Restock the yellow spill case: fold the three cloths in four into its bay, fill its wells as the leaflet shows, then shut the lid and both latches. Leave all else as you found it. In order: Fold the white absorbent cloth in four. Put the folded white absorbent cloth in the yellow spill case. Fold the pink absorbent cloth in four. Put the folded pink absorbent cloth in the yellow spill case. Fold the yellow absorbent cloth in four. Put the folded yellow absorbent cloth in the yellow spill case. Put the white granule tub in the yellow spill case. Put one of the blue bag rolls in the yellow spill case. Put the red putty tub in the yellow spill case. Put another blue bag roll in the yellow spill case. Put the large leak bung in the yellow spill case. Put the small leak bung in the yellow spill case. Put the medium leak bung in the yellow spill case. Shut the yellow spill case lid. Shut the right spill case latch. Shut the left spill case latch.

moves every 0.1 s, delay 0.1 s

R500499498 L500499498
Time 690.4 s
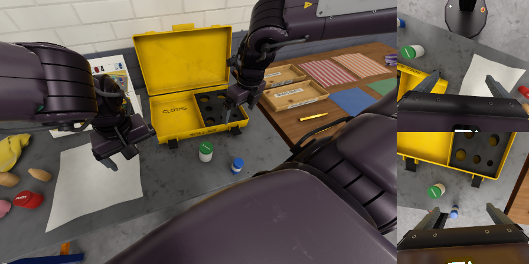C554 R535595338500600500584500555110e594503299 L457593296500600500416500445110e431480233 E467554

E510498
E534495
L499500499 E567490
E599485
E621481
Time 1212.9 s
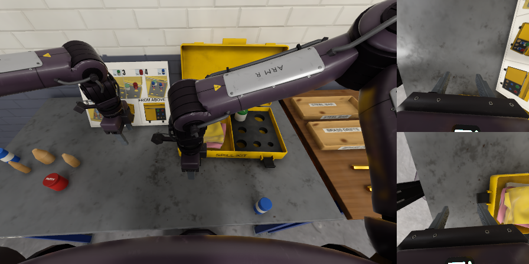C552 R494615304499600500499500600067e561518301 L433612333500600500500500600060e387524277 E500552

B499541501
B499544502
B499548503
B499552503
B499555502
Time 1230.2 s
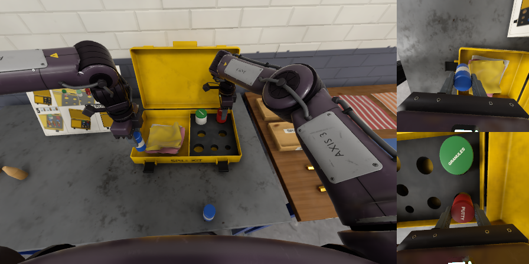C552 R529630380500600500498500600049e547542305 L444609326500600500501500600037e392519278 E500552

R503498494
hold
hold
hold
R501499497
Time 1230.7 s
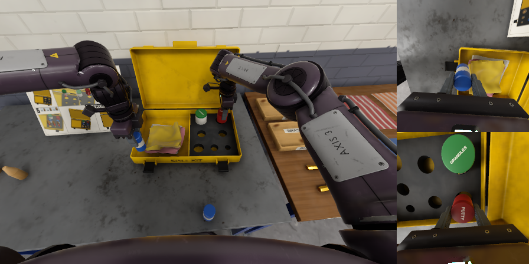C552 R530630379500600500498500600049e548541306 L444609326500600500501500600037e392519278 E500552

R501499498
R500499498
R500499498
hold
hold
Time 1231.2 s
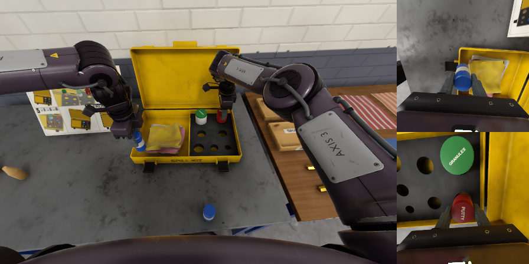C552 R529630380500600500498500600049e547542305 L444609326500600500501500600037e392519278 E500552

hold
R502501496 L501501499
R502507496e499510500 L501508499e502509503
R501514497e499518500 L501515498e502517502
R501516497e497521500 L501516498e502519502
R502511497e497517500 L501511499e502514502
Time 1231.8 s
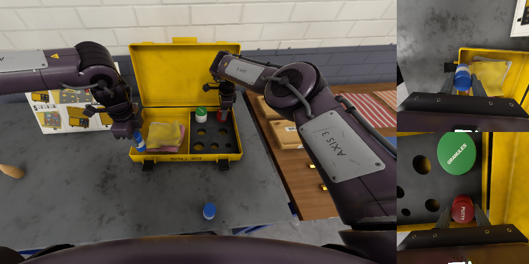C552 R529630380500600500498500600049e547541305 L444609326500600500501500600037e392519278 E500552

R502504497
hold
hold
hold
hold
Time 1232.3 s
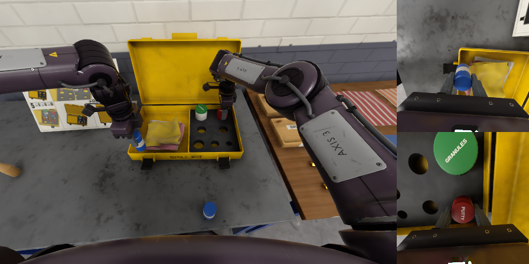C552 R529629380500600500498500600049e547541306 L444609326500600500501500600037e392519278 E500552

R501500497500500500512
hold
hold
R502498497
hold
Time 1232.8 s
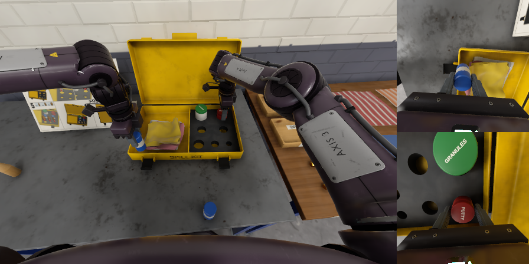C552 R529630380500600500498500600061e547541306 L444609326500600500501500600037e392519278 E500552

hold
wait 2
R501488497 L501498499
R501476497 L501497500
R502472497 L502496501
R502476495 L503497501500499500500
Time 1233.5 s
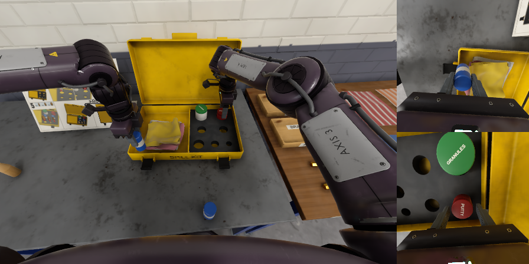C552 R529623380500600500498500600061e548536305 L444608327500600500501500600037e392519278 E500552

R503480490 L504497502
R506483483 L504497503
R508485475 L505497503
R508486468 L506497503
R507488464 L506497503
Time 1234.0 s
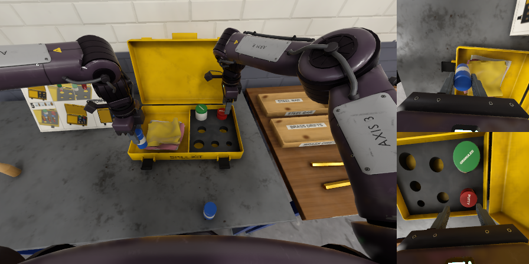C552 R531613372500600500498500600061e563524303 L446607329500600500500500600037e394518280 E500552

R506490464 L505497504500499500500
R504493466 L505498505
R502495467500501500500 L506498505
R501496468e520493491 L510498506
R501496467499501501500e518493491 L514498507
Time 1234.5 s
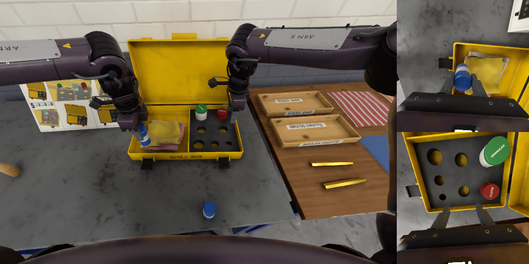C552 R533609354500600501499499600061e580518297 L449606332500600500499500600037e398517283 E500552

R501496466 L519498509
R501497466 L524498511
R500497466500501500500 L529498513e529496517
R499497466 L532499515e535491516
R498497466 L534498516e537493516
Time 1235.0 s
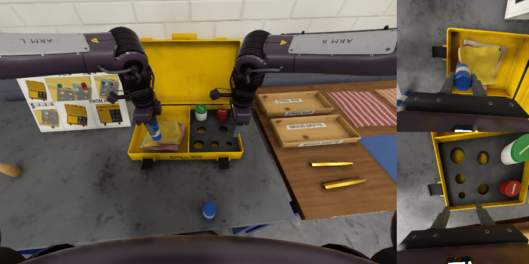C552 R533607336500600501501499600061e591516291 L462606339500600499499501600037e411515291 E500552

R498498466499500500497 L536498516e538499516
R497498467499501500500e507496493 L537499516e539503516
R496498468e503489492 L537498516e539504514
R495498468e503490493 L535498515e539505511
R495498468e504496495 L533499513
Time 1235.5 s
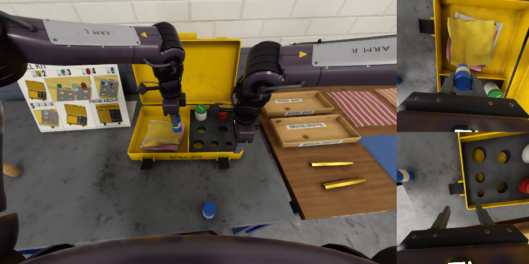C552 R531607318500600500502500600058e595513286 L482605348500600499499501600037e432516299 E500552

R495499470500501500500e504499497 L530499512
R495499471 L527499511
R494500472 L521499509
R492500474 L516499507
R489501474 L511500505
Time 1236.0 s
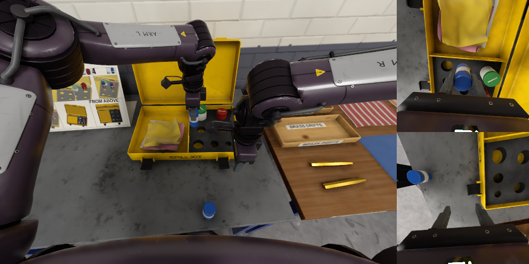C552 R528606303500600501503499600058e596512285 L496605355500600499499501600037e448519301 E500552

R487502474 L507502503
R485503475 L506504502
R484504475e484497508 L506506502
R483505475 L506509502
R481504476 L505511501
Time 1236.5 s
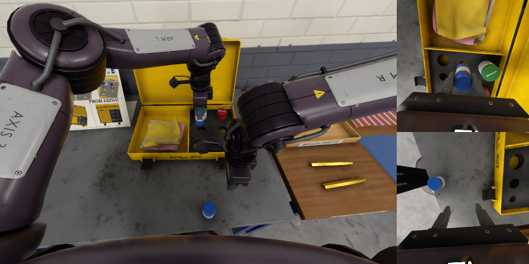C552 R521608289500600501503499600058e588511289 L501608358500600500499500600037e454522301 E500552

R480505477 L504511501
R479506478 L502512501
R479507478 L501513500
R480506480 L501513499
R487503487 L500507499
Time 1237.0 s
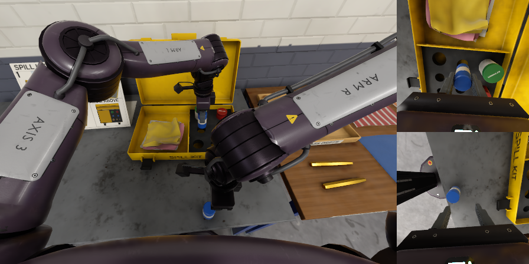C552 R511612277500600501503499600058e573512296 L504615359500600500499500600037e457527302 E500552

L500501499
hold
R500500499
L499499498
hold
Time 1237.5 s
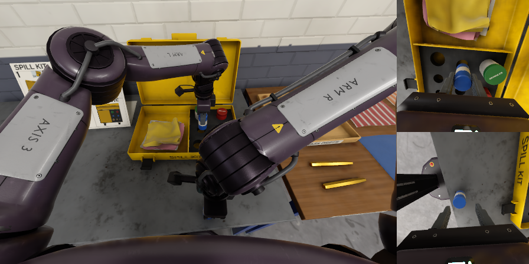C552 R508612275500600500503500600058e571512297 L504616359500600500499500600037e457527303 E500552

hold
R498500501
R497500502
hold
hold
